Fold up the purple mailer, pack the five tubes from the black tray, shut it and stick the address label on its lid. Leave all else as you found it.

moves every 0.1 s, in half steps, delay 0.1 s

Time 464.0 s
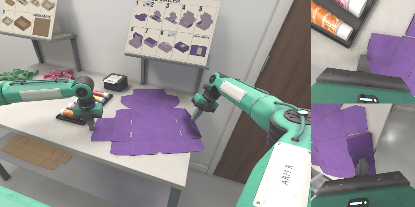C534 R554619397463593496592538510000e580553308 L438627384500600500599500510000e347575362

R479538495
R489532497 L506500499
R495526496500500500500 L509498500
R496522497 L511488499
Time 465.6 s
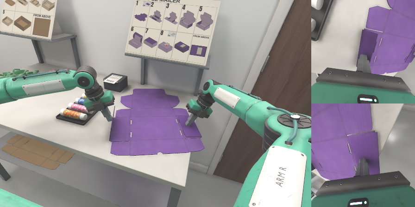C534 R551624397463593497592537510000e579554308 L462614386535594504593465510000e354577364

L541542505501500497500
L529542503
L519538501
L510524502
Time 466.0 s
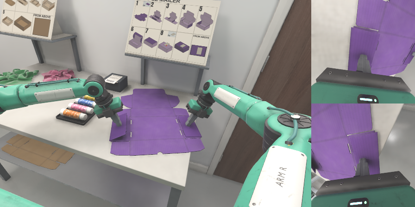C534 R551624397463593497592537510000e579554308 L470623387537593504592463510000e359582365

R498514496 L502506499
R511480499500500496500 L487472498499500503500e492476502
R532442501500500491500 L468442495499500507500e483458502
R561424504502500487500 L439432492499500512500
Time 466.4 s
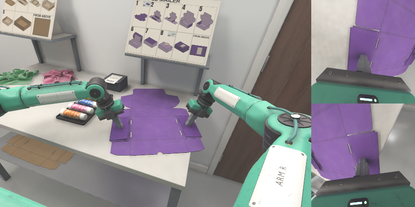C534 R553622397465593496593536510000e580551308 L468621387535594504593465510000e358578366

R574430503502500483500 L423436487498500517500
R561434504502500478500e488460502 L434436490496500522500
R536432504503500476500e485452501 L456432494497500524500
R512440501503500476500e484452500 L484438495497500524500
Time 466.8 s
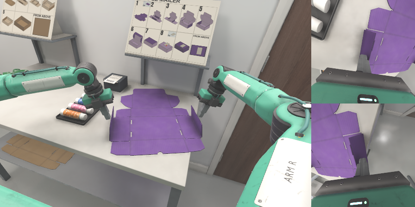C534 R567605398480598498597521510000e579541306 L454605386520598502597479510000e353568365

R494454497502500478500 L504452498498500522500
R491474496502500487500 L509474500499500514500
R496492497 L504490498
hold
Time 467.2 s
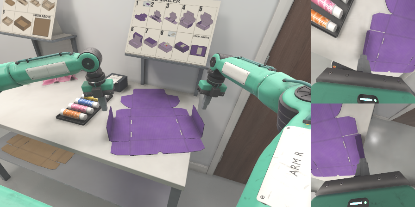C534 R566599398489599499599511511000e578536306 L455599386510599501599490510000e360563368

hold
hold
hold
R499498498500500500540 L499500498500500500540
R499498498500500500540 L499500498500500500540
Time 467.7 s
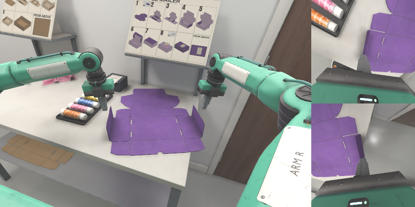C534 R566599398489599499599511511000e578536306 L455599386510600501599490510000e360563368

R498498496500500500540 L499500498500500500540
R500498496500500500540 L499498498500500500523
R501498497500500500540
R499498498500500500540
